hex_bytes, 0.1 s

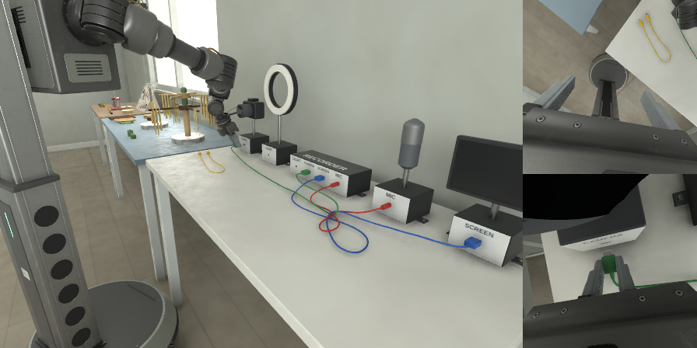R -118 348 1371, 39 88 25, 54 0 -84, 21. L -495 -91 1268, 0 100 0, 85 0 -53, 110. Base. Camera 392, 0 34 94, 100 1 0

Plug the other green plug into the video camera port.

822802813800800800FFF800800800800800800000800800800
